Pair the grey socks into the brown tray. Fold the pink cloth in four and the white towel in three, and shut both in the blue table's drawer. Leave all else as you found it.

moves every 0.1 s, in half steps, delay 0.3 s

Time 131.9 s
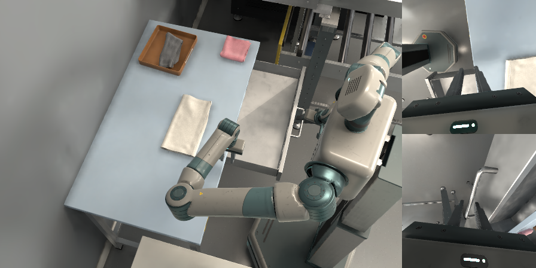C562 R602962516473586543410462520032e676868539 L506921443500600500404500529032e468842368

R460380514451494469500 L438502537502502505500
R415398505462496478500 L442502532502502505500
R376424497475498489500e424532521 L452502526502502505500
R352450492486500498500e408590500 L461502522502500505500
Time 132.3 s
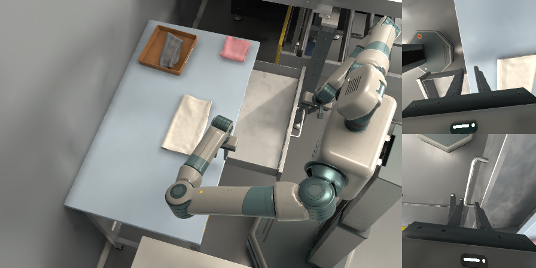C562 R602946520488597520404483522032e670846555 L498922448498600501404498530032e468841370

R338466491494502501500e390618490 L465500520
R335472493496502502500 L467500519502500504500
R332474492499504503500 L466500517502500504500
R332474492499504503500 L468502517
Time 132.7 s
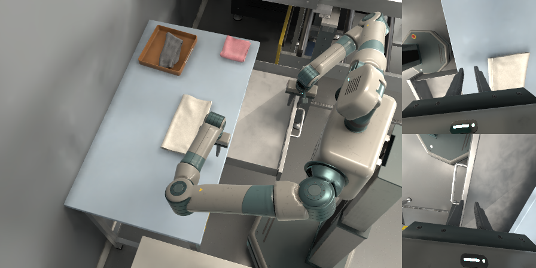C562 R582936520492599509403490524032e658853557 L491922452495600502405495530032e468840372

R334474491499504503500 L468502517502500504500
R334472491497504503500 L471502518502500504500
R334472491e343548472 L469500518
R334474491498504505500e344534469 L469500518502500504500
